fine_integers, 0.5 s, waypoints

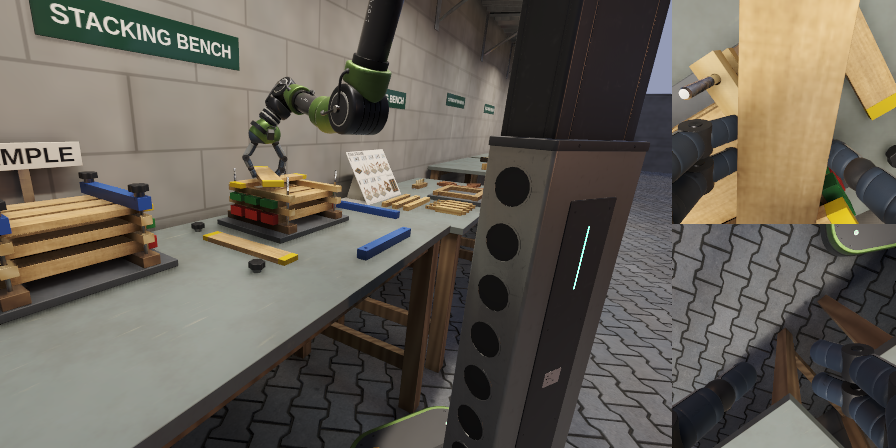R 295 -476 257, 0 0 -100, 9 100 0, 34, tips 0 -26 146, 12 25 147, -12 25 147. L 543 346 200, -1 0 -100, 13 99 0, 49, tips 0 33 145, 12 -33 146, -12 -33 147. Base. Camera -494 616 354, 86 -42 -28, -43 -90 4
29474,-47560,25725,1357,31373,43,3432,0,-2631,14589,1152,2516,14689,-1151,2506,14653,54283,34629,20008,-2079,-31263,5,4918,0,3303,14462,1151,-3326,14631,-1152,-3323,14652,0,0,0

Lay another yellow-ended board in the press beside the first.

29432,-47528,25744,1310,31383,94,3536,0,-2678,14593,1152,2528,14683,-1152,2484,14645,63270,26725,21157,-12593,-28762,106,3521,0,1149,13879,1152,-1612,14283,-1151,-1606,14262,13,6,-1
